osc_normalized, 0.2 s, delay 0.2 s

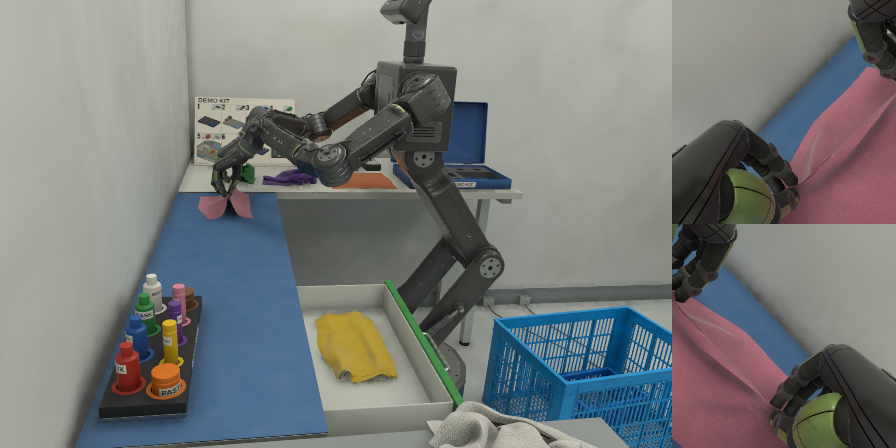R 566 -149 871, 1 0 -100, 97 24 1, 0, tips 16 43 122, 21 57 125, 4 57 124, -13 53 121, -28 55 109. L 572 17 872, 0 0 -100, -98 20 0, 0, tips 15 -42 123, 20 -56 125, 4 -56 124, -13 -51 122, -28 -53 110. Base. Camera 532 1642 1321, -17 -93 -32, -99 16 5

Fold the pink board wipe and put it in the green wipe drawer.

[0.001, 0.001, 0.089, 0.000, 0.000, 0.000, 1.00, 0.000, 0.000, 0.000, 0.000, 0.000, 0.000, 0.000, 0.000, 0.000, 0.000, 0.000, 0.000, 0.000, 0.000, 0.000, -0.006, 0.006, 0.088, 0.000, 0.000, 0.000, 1.00, 0.000, 0.000, 0.000, 0.000, 0.000, 0.000, 0.000, 0.000, 0.000, 0.000, 0.000, 0.000, 0.000, 0.000, 0.000, 0.000, 0.000, 0.000]
